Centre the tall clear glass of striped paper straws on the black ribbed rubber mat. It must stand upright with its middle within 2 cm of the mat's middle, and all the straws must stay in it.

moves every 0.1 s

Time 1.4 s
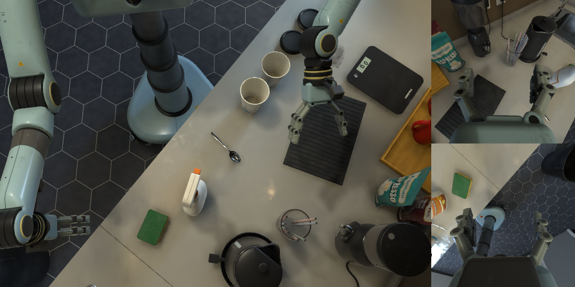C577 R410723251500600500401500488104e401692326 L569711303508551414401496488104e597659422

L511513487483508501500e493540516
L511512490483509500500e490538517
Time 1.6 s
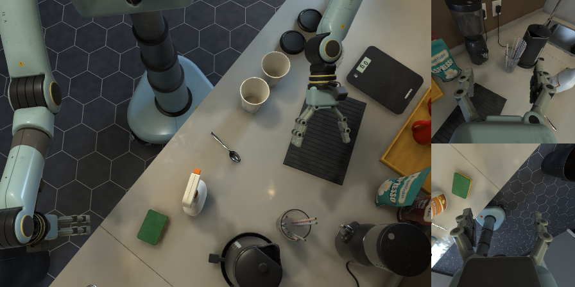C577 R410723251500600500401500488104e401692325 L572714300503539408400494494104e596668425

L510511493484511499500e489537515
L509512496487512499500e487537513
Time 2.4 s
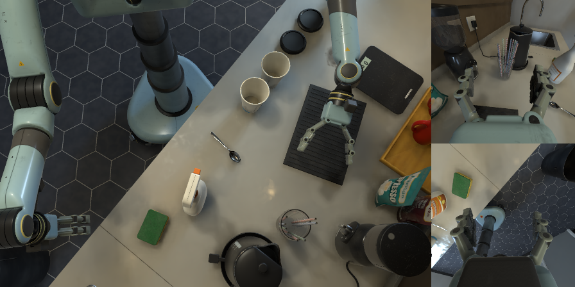C577 R410723251500600500401500488104e401692325 L577726293470522407405501530104e583700426

L494520480506509496500
L492519476509509496500
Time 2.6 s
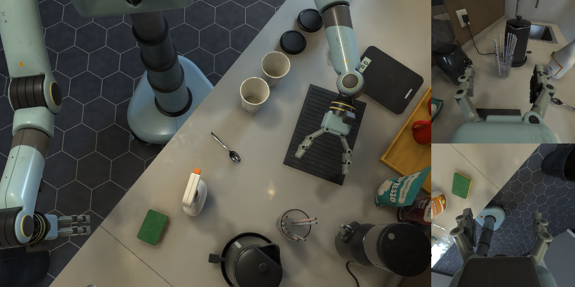C577 R410723251500600500401500488104e401692325 L575730288465527410407502537104e578707420

L491518473512508495500
L490515474513506494500
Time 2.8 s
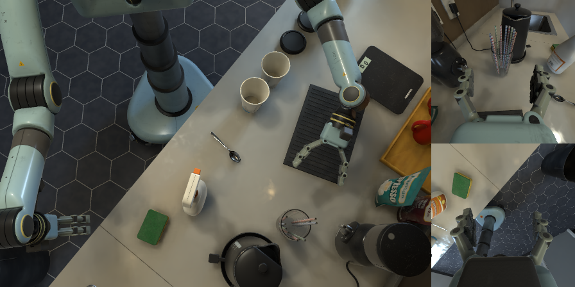C577 R410723251500600500401500488104e401692325 L573734282461536415410502543104e574712410

L490513476513505495500
L491510480512504496500
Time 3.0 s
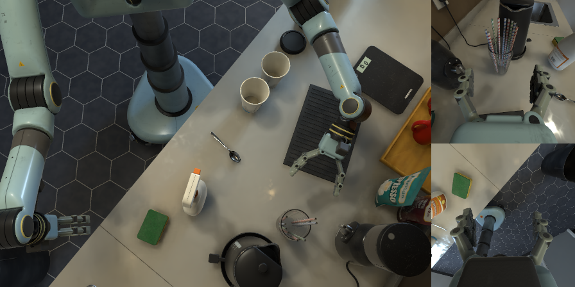C577 R410723251500600500401500488104e401692325 L571737277459545421412501547104e570714401

L493507485510502496500
L495504489507501497500
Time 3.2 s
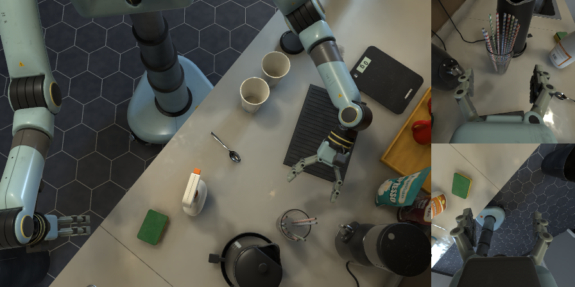C577 R410723251500600500401500488104e401692325 L570738274459551424412500548104e567715394

L496502493505501498500
L497501496
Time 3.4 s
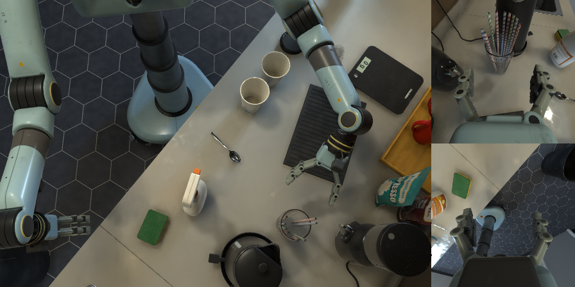C577 R410723251500600500401500488104e401692325 L569739273459554426413500549104e565715390

hold
hold
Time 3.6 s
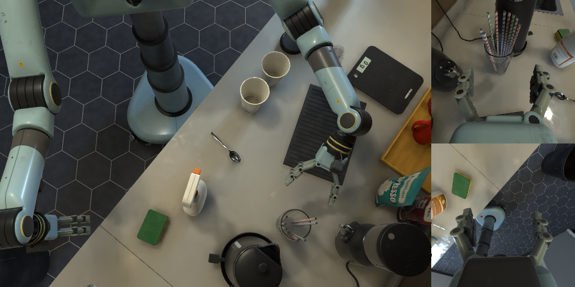C577 R410723251500600500401500488104e401692325 L569739272459554427413500549104e565715390

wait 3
L500499501
hold
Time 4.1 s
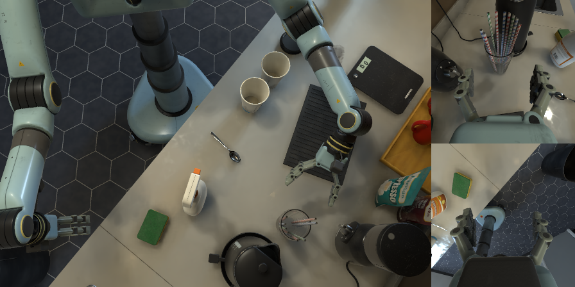C577 R410723251500600500401500488104e401692325 L569739272459554426413500548104e565715390

hold
L499500499
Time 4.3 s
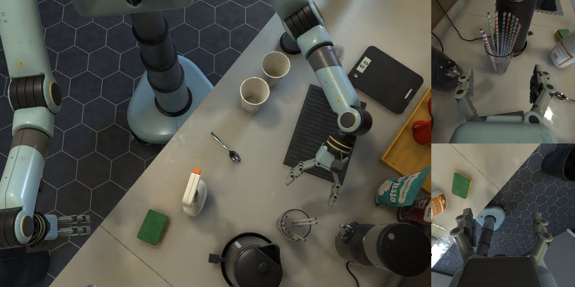C577 R410723251500600500401500488104e401692325 L569739273459554426413500548104e565715390

L497504490
L494510481
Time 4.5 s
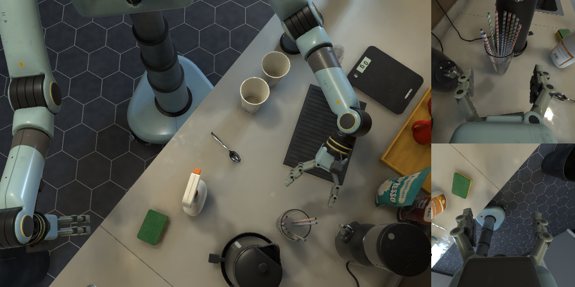C577 R410722251500600500401500488104e401692325 L569740271459554426413500548104e564715388

L490515473
L487518470501500499500
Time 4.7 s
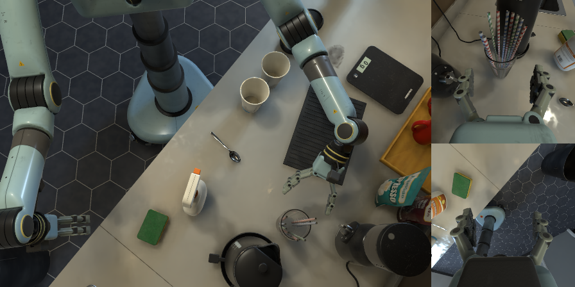C577 R410723251500600500401500488104e401692325 L567743265459554426413500549104e560715381

L486518472
L486517475
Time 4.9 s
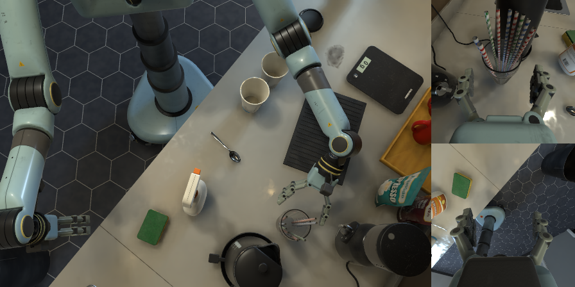C577 R410723251500600500401500488104e401692325 L564747259459555427413500549104e555714374

L489514479
L491512483
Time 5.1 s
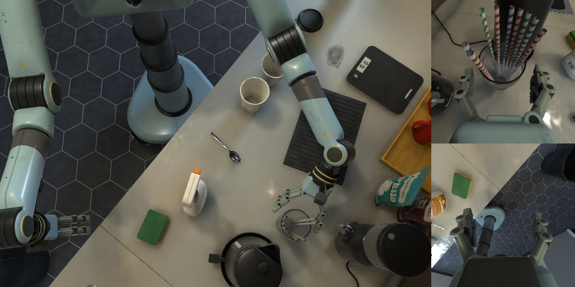C577 R410723251500600500401500488104e401692325 L561750254459555427413500549104e552712368

L493509488
L494506492
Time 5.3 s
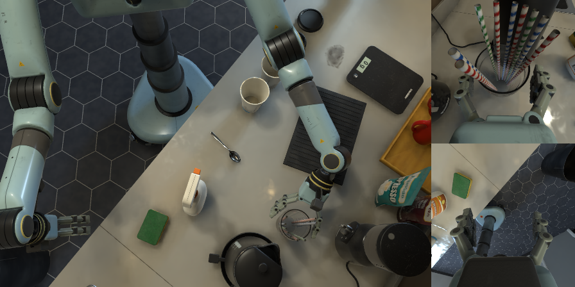C577 R410723251500600500401500488104e401692325 L560753251459555427413500549104e550710365

L497503496
L499501499
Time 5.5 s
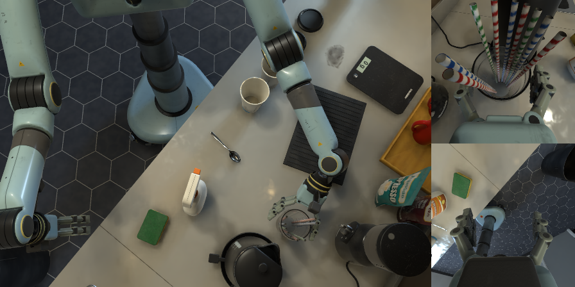C577 R410723251500600500401500488104e401692325 L559754250459555427412500548104e549709363

hold
L500499500500500500460
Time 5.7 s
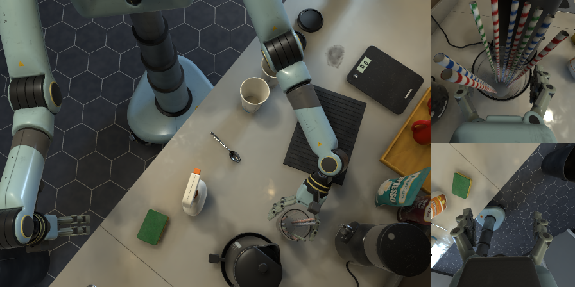C577 R410723251500600500401500488104e401692325 L559754249460555427412500548104e549709363

L500499500500500500460
L500499500500500500460
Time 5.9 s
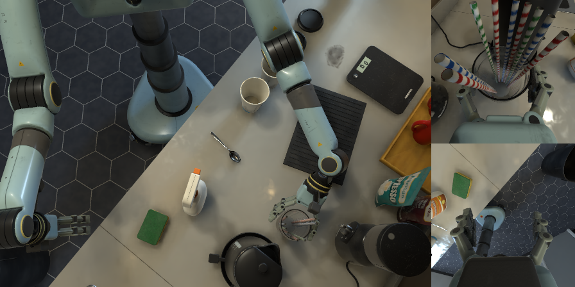C577 R410723251500600500401500488104e401692325 L559754249460555427412500548092e549709363

L500499501500500500460
L500500501500500500490
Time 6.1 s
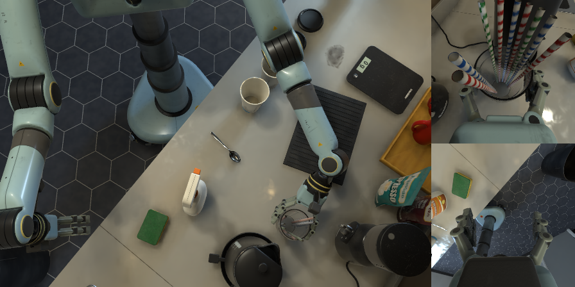C577 R410723251500600500401500488104e401692325 L559753249460555427412500548085e549709363

L500500501500500500490
L499499501500500500490
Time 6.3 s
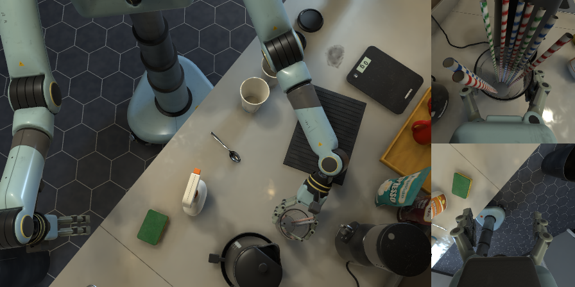C577 R410723251500600500401500488104e401692325 L559754249460555427412500548084e549709363

L499496501
L500492500
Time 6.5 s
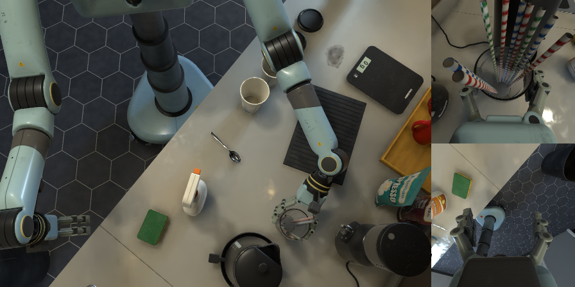C577 R410723251500600500401500488104e401692325 L559753250460555427412500548084e549710364

L501487500
L500484500
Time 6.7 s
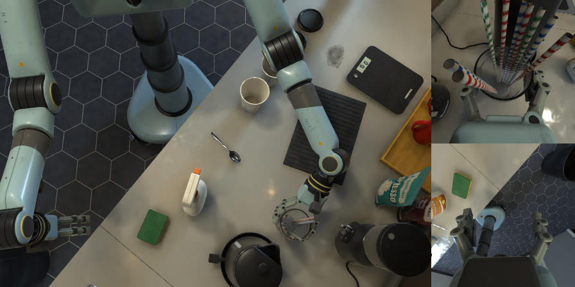C577 R410723251500600500401500488104e401692325 L559751249460555427412500548084e549710364

L500484501
L500486501
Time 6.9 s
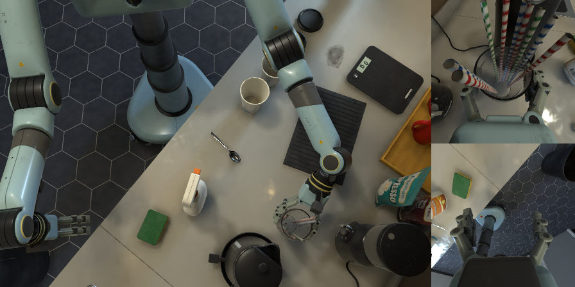C577 R410723251500600500401500488104e401692325 L559748249460555427412500548084e550710365

L500492500
L499496500
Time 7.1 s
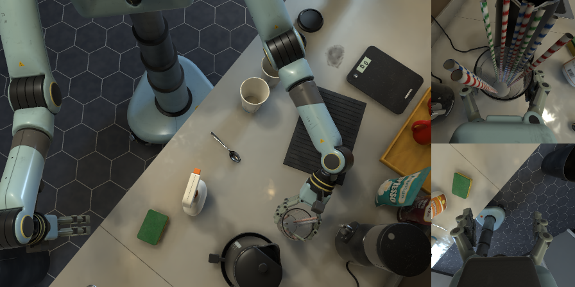C577 R410723251500600500401500488104e401692325 L559746250460555427412500548084e550710365

hold
hold
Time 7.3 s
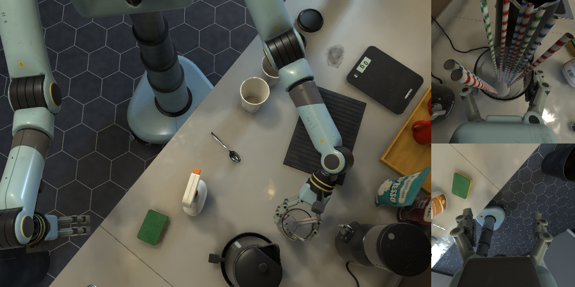C577 R410723251500600500401500488104e401692325 L559746249460555427412500548084e550710365

L503498506
L506498513500501500500
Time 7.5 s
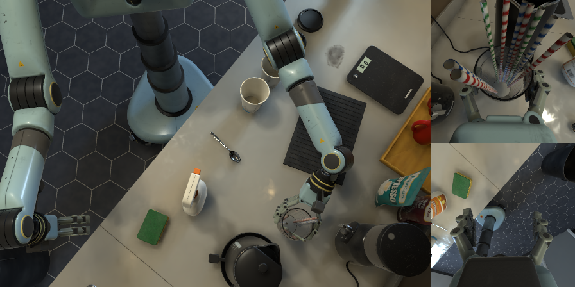C577 R410723251500600500401500488104e401692325 L559746250460555427412500548084e551710366

L510497520500502500500
L512497524500502500500
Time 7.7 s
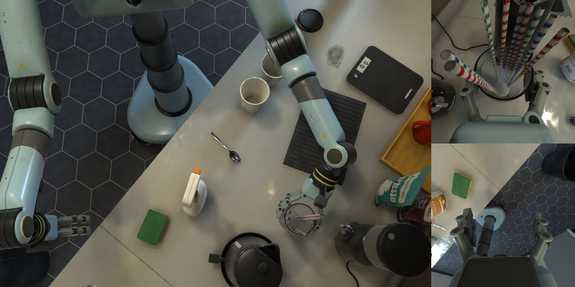C577 R410723251500600500401500488104e401692325 L561746254459555427413500549084e553712369

L514496529499503500500
L516497535499505500500
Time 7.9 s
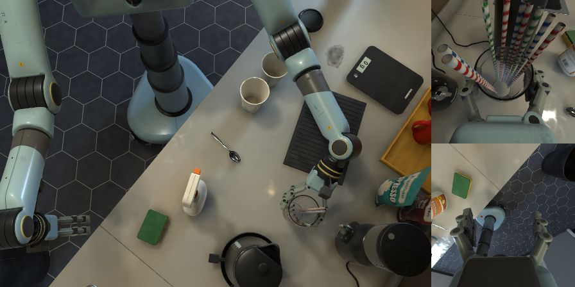C577 R410723251500600500401500488104e401692325 L564745260458555428414500551084e556714375

L519497541500506501500
L521497545500507501500
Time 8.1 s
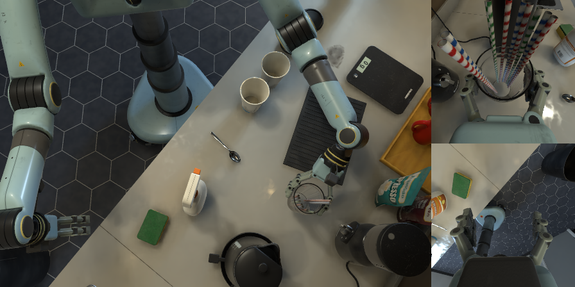C577 R410723251500600500401500488104e401692325 L568745269454555430416500555084e561714382

L522497547500508500500
L523497547500508500500
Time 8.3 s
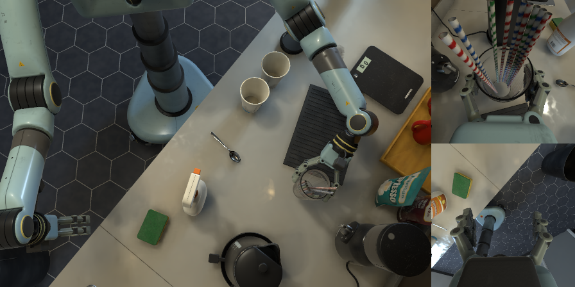C577 R410723251500600500401500488104e401692325 L573745279451555432419500559084e567713390

L523498547500508500500
L522499548500509500500
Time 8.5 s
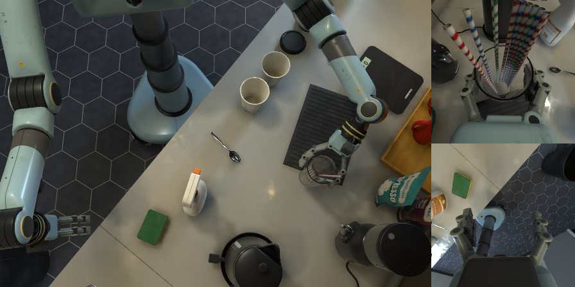C577 R410723251500600500401500488104e401692325 L578744289447555435423500564084e573710398

L522499547500508501500
L521499545500507501500
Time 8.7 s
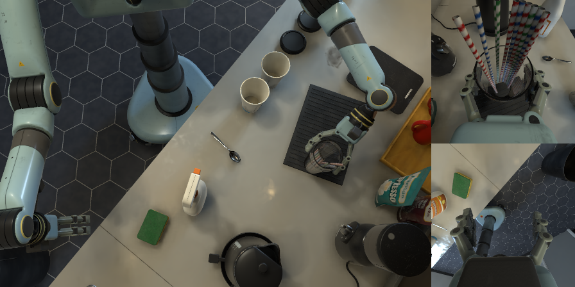C577 R410723251500600500401500488104e401692325 L582744299443554439427500568084e578707405

L520500541500506500500
L518501537501506500500
